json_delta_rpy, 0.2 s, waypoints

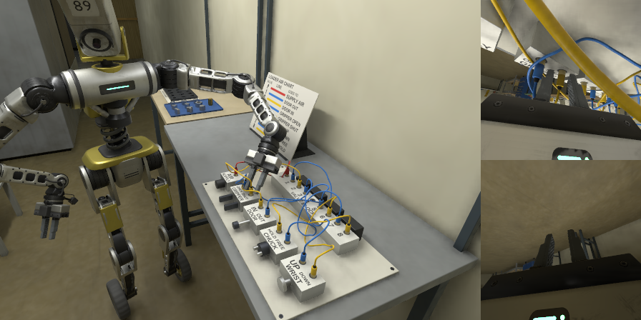R 45 -346 705, 38 -44 -81, 76 65 0, 26. L 555 231 947, 21 -65 -73, 95 31 -1, 26. Base. Camera 1138 -288 1491, -68 55 -49, 63 78 0

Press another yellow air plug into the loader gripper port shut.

{"right": {"position": {"x": -0.3, "y": -0.1, "z": -0.2}, "rotation": {"roll": 0.0, "pitch": 0.1, "yaw": -0.7}}, "left": {"position": {"x": -5.1, "y": 14.3, "z": 21.1}, "rotation": {"roll": 0.4, "pitch": -0.4, "yaw": -0.2}}}
